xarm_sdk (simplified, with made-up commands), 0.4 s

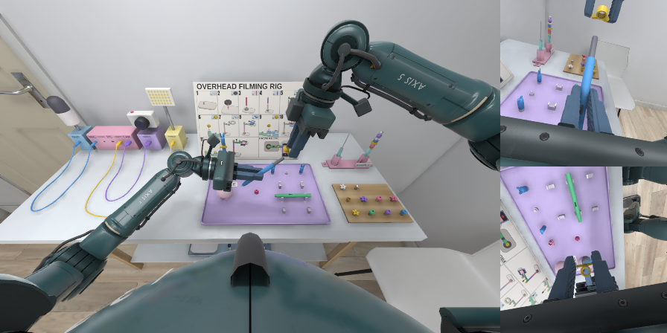R 425 -104 233, 0 19 -98, -100 0 0, 24. L 424 -24 138, 1 -98 -19, -100 -1 0, 11. Base. Head 0 46. Camera 110 0 492, 70 0 -72, 0 -100 0
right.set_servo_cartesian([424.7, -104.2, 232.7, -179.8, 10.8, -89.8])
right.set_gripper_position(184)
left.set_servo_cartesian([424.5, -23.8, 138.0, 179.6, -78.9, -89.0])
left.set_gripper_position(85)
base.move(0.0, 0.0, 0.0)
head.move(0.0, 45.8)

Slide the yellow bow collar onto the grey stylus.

right.set_servo_cartesian([425.2, -107.1, 226.6, -179.8, 10.6, -89.7])
right.set_gripper_position(138)
left.set_gripper_position(40)
base.move(-0.1, 0.0, 0.0)
